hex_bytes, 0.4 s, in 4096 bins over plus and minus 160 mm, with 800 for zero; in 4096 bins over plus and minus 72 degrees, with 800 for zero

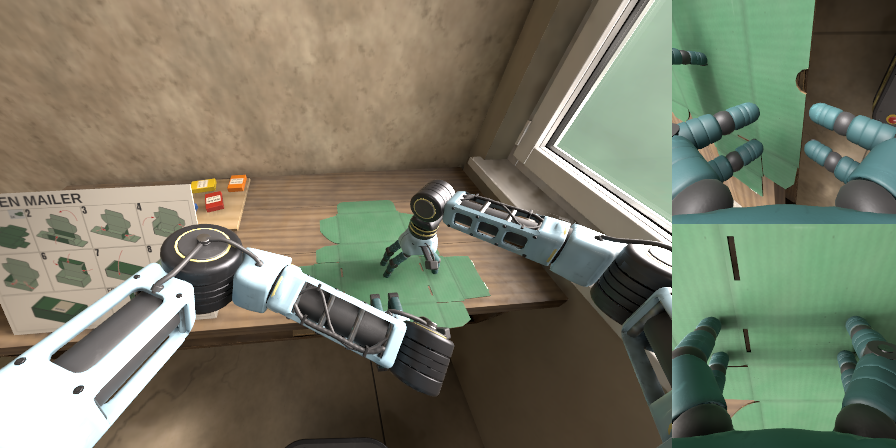R 193 536 385, 0 100 0, -100 0 -9, 111, tips 19 -64 131, 19 63 132, -19 63 132, -19 -65 131. L 100 531 224, -4 85 53, 7 53 -85, 37, tips 19 27 111, 19 -26 111, -19 -26 111, -19 26 111. Base. Head -1 45. Camera 551, 0 70 71, 100 0 0

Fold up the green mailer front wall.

8008008008008008000717F37FA7F780080B7F28008107F8800809813800800800800800800AB0800800800800800800800800800800800800800800800800800
